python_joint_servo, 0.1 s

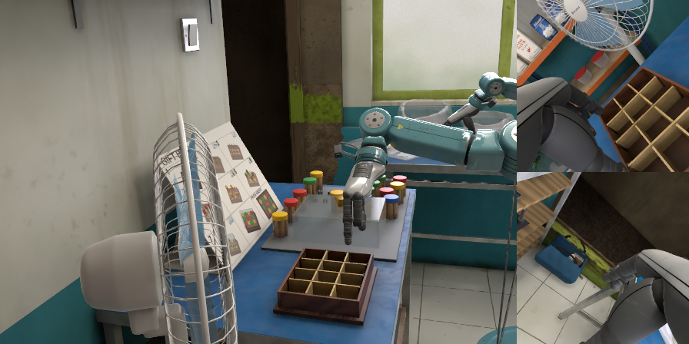R joints -26 42 16 144 32 -76 26, 316 -332 869, -6 0 -100, 100 0 -6, 96, tips 15 -12 123, 21 106 124, 4 106 125. L joints 29 54 -14 88 12 -102 87, 452 597 898, -1 11 -99, 0 -99 -11, 58, tips 15 2 126, 17 -99 126, 6 -42 86. Torso joints 308. Base. Camera 222 1514 1300, 41 -87 -28, -91 -41 -6
right.servo_j([-0.452, 0.740, 0.281, 2.511, 0.555, -1.324, 0.452])
right.gripper.move(0.096)
right.move_thumb(0.015, -0.012, 0.123)
right.move_index(0.021, 0.106, 0.124)
right.move_middle(0.004, 0.106, 0.125)
left.servo_j([0.514, 0.941, -0.238, 1.537, 0.207, -1.779, 1.523])
left.gripper.move(0.058)
left.move_thumb(0.015, 0.002, 0.126)
left.move_index(0.017, -0.099, 0.126)
left.move_middle(0.006, -0.042, 0.086)
torso.move(0.308)
base.move(0.000, 0.000, 0.000)

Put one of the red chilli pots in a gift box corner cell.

left.gripper.move(0.071)
left.move_thumb(0.015, 0.012, 0.123)
left.move_index(0.015, -0.106, 0.124)
left.move_middle(0.006, -0.042, 0.077)
